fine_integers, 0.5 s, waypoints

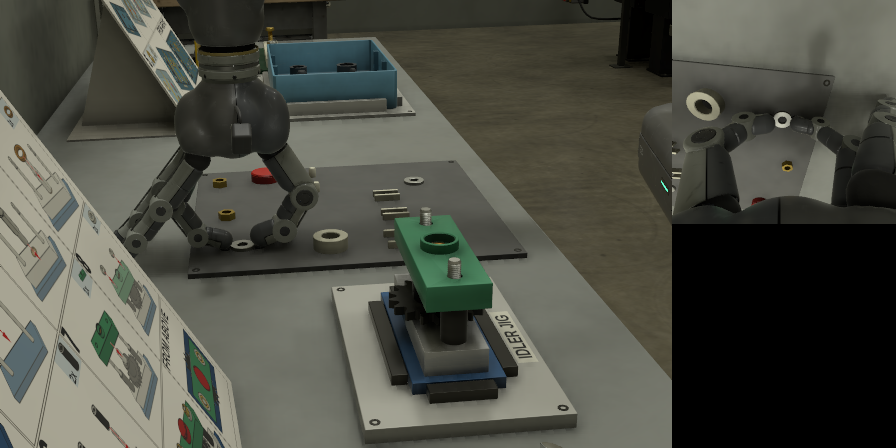R 589 102 870, 0 0 -100, 97 26 0, 18, tips 0 -23 158, 30 120 161, 0 18 160, -30 120 161. Camera 372 994 1231, 12 -93 -35, -99 -12 -2
58941,10237,87004,19087,24945,43,1751,0,-2316,15820,3034,12014,16101,0,1765,16043,-3034,12012,16103

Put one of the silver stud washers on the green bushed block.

58894,10348,87941,19091,24943,46,220,0,-2025,15585,3034,11151,16764,0,1282,15789,-3034,11145,16769
